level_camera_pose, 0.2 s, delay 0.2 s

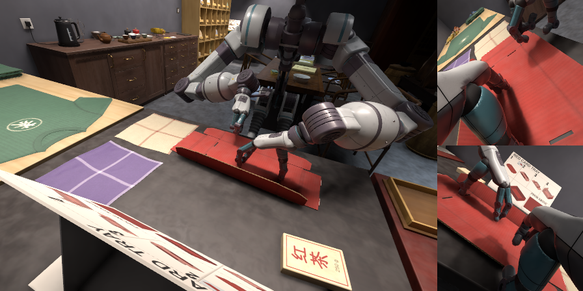R 119 421 715, -11 94 -31, -30 -33 -89, 27, tips 24 26 133, 25 91 135, 8 54 93. L 188 431 519, -3 100 -1, 89 3 -45, 119, tips 22 13 150, 30 -128 154, 6 -131 154. Base. Camera 1271, 5 56 83, 100 -10 0
R530605429489594469470467411027t500500500i500500500m500500500 L547608380497600499589503455119t500500500i500500500m500500500 B500500500

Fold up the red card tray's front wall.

R529607428489594468470466411027t501499500 L547612379499600499590500456108t503496501i500499500m498509503
